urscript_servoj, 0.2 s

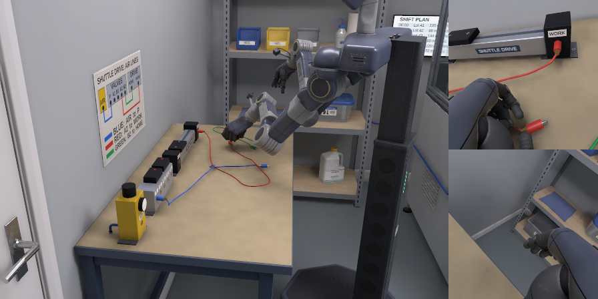R joints -44 53 50 121 -53 -102 4, 460 -241 227, 15 15 -98, 71 -71 0, 96, tips 15 -12 123, 21 106 124, 4 106 125, -13 107 122, -28 104 102. L joints -3 42 -58 74 -7 -93 115, 562 -2 27, 29 -22 -93, -60 -80 0, 10, tips 17 -29 106, 18 -64 108, 6 -43 74, -10 -40 66, -22 -39 59. Torso joints 627. Base. Camera -366 1553 725, 49 -78 -38, -85 -53 0
servoj([-0.7765, 0.9233, 0.8695, 2.1183, -0.9307, -1.7804, 0.0727]) # right
rq_move(0) # right
set_thumb([0.015, -0.012, 0.123]) # right
set_index([0.021, 0.106, 0.124]) # right
set_middle([0.004, 0.106, 0.125]) # right
set_ring([-0.013, 0.107, 0.122]) # right
set_little([-0.028, 0.104, 0.102]) # right
servoj([-0.0487, 0.7340, -1.0139, 1.2924, -0.1238, -1.6195, 2.0014]) # left
rq_move(229) # left
set_thumb([0.017, -0.029, 0.106]) # left
set_index([0.018, -0.064, 0.108]) # left
set_middle([0.006, -0.043, 0.074]) # left
set_ring([-0.010, -0.040, 0.066]) # left
set_little([-0.022, -0.039, 0.059]) # left
set_torso([0.627])
set_base([0.000, 0.000, 0.0000])

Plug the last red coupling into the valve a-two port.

servoj([-0.7768, 0.9232, 0.8694, 2.1193, -0.9309, -1.7810, 0.0723]) # right
servoj([-0.0512, 0.7234, -1.0135, 1.2339, -0.1314, -1.5521, 2.0071]) # left
set_index([0.017, -0.064, 0.107]) # left
set_middle([0.006, -0.044, 0.074]) # left
set_little([-0.021, -0.039, 0.058]) # left
set_base([0.000, 0.000, -0.0003])
